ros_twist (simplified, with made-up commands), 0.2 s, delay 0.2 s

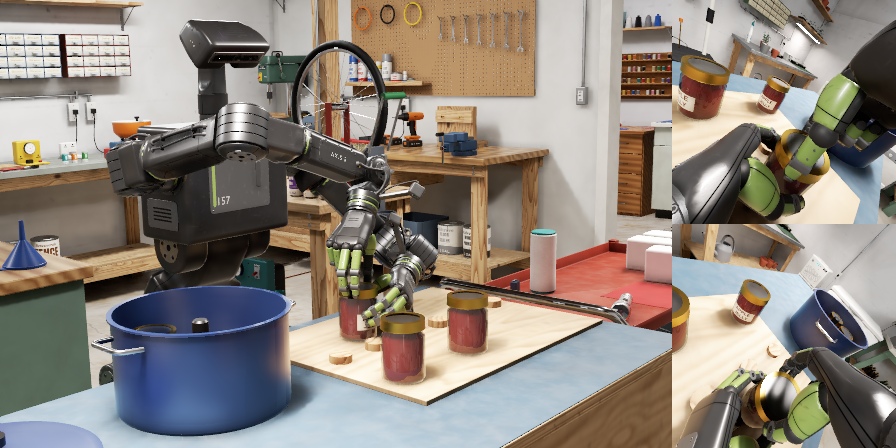R 453 -16 988, 1 -1 -100, 35 -94 1, 67, tips 15 5 125, 24 87 125, 6 87 126, -10 43 56, -22 42 51. L 451 -13 937, -35 -83 -43, -92 38 1, 65, tips 15 -8 125, 24 -88 125, 7 -88 125, -10 -43 56, -22 -42 50. Base. Camera 1516 -1179 1383, -68 71 -17, 72 69 -3

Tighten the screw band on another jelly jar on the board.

right_twist: {linear: {x: -0.001, y: 0.001, z: 0.005}, angular: {x: -0.03, y: 0.03, z: 2.03}}
right_gripper: {position: 0.088}
right_thumb: {thumb_x: 0.008, thumb_y: -0.021, thumb_z: 0.000}
right_index: {index_x: 0.000, index_y: 0.026, index_z: 0.000}
right_middle: {middle_x: 0.001, middle_y: 0.022, middle_z: 0.000}
right_ring: {ring_x: 0.003, ring_y: -0.003, ring_z: 0.018}
right_little: {little_x: -0.003, little_y: -0.006, little_z: 0.021}
left_twist: {linear: {x: 0.000, y: 0.000, z: 0.000}, angular: {x: 0.00, y: 0.00, z: 0.00}}
left_gripper: {position: 0.050}
left_thumb: {thumb_x: 0.000, thumb_y: 0.000, thumb_z: 0.000}
left_index: {index_x: 0.000, index_y: 0.000, index_z: 0.000}
left_middle: {middle_x: 0.000, middle_y: 0.000, middle_z: 0.000}
left_ring: {ring_x: 0.000, ring_y: 0.000, ring_z: 0.000}
left_little: {little_x: 0.000, little_y: 0.000, little_z: 0.000}
cmd_vel: {linear: {x: 0.000, y: 0.000}, angular: {z: 0.00}}
